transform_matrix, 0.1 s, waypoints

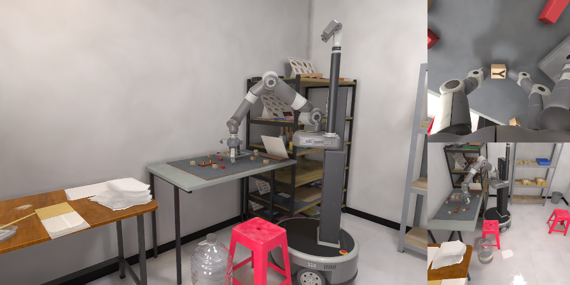R 586 102 42, 1 -6 -100, 20 -98 6, 40, tips 0 -33 176, 30 125 157, 0 31 178, -30 124 157. Base. Camera 27 1887 491, 37 -91 -17, -93 -37 -1
matrix: 0.980 0.199 0.014 0.586 0.199 -0.978 -0.059 0.102 0.002 0.060 -0.998 0.042; gripper: 0.040; thumb: 0.000 -0.033 0.176; index: 0.030 0.125 0.157; middle: 0.000 0.031 0.178; ring: -0.030 0.124 0.157
base: 0.000 0.000 0.000

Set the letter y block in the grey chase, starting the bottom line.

matrix: 0.980 0.199 0.014 0.585 0.199 -0.978 -0.059 0.103 0.002 0.060 -0.998 0.043; gripper: 0.031; thumb: 0.000 -0.028 0.176; middle: 0.000 0.026 0.178; ring: -0.030 0.124 0.158
